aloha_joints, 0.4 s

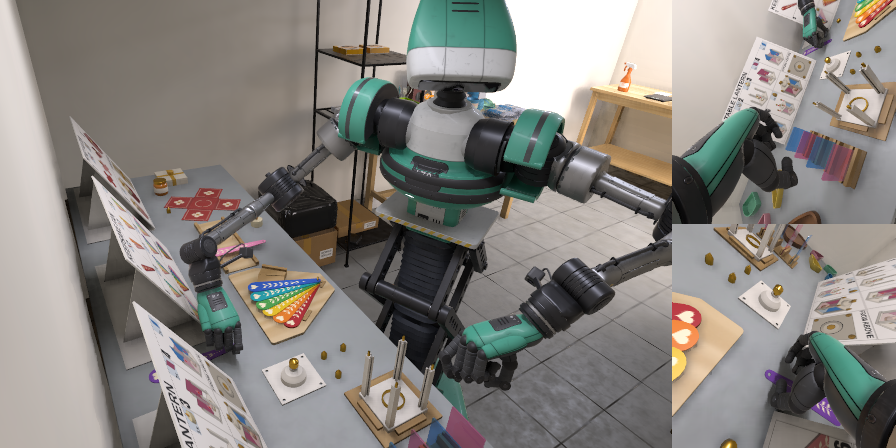R joints 37 33 -27 72 73 -71 -61, 544 -220 15, 0 2 -100, 39 92 2, 15, tips 17 26 106, 17 69 107, 6 43 74, -10 40 65, -21 39 59. L joints 68 79 -67 109 98 -43 -42, 513 279 202, 30 4 -95, -49 86 -12, 19, tips 16 -23 106, 17 -71 108, 7 -43 74, -10 -40 66, -22 -39 59. Torso joints 282. Base. Camera 1047 344 747, -74 -46 -49, -55 83 6
[1.180, 1.375, -1.171, 1.899, 1.710, -0.750, -0.739, 0.20, 0.016, -0.023, 0.106, 0.017, -0.071, 0.108, 0.007, -0.043, 0.074, -0.010, -0.040, 0.066, -0.022, -0.039, 0.059, 0.640, 0.578, -0.470, 1.256, 1.281, -1.240, -1.063, 0.16, 0.017, 0.026, 0.106, 0.017, 0.069, 0.107, 0.006, 0.043, 0.074, -0.010, 0.040, 0.065, -0.021, 0.039, 0.059, 0.282, 0.000, 0.000, 0.000]

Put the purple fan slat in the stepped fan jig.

[1.180, 1.376, -1.171, 1.900, 1.709, -0.750, -0.737, 0.21, 0.016, -0.023, 0.106, 0.017, -0.071, 0.107, 0.007, -0.044, 0.073, -0.010, -0.040, 0.066, -0.021, -0.039, 0.059, 0.622, 0.580, -0.465, 1.234, 1.289, -1.225, -1.102, 0.17, 0.017, 0.025, 0.106, 0.017, 0.069, 0.107, 0.006, 0.044, 0.074, -0.010, 0.040, 0.065, -0.021, 0.039, 0.059, 0.282, 0.000, 0.000, 0.000]
